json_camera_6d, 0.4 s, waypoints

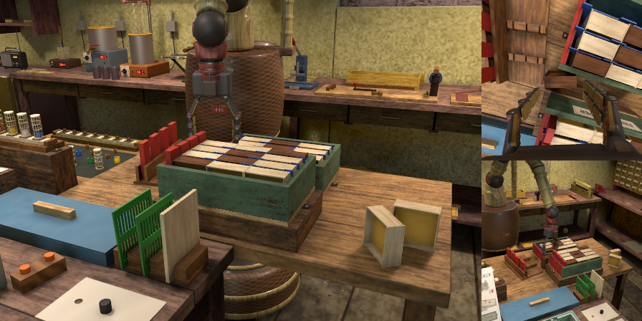R -67 -50 1123, 2 93 36, 100 1 -8, 94. Base. Camera 1211, -2 -94 -35
{"arm": {"position": [-0.067, -0.050, 1.123], "rotation": [0.078, -0.357, 0.931, 0.997, 0.012, -0.079], "gripper": 0.094}, "base": [0.000, 0.000, 0.000]}

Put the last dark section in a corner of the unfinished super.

{"arm": {"position": [-0.071, -0.012, 1.136], "rotation": [0.114, -0.352, 0.929, 0.993, 0.029, -0.111], "gripper": 0.094}, "base": [0.000, 0.000, 0.000]}
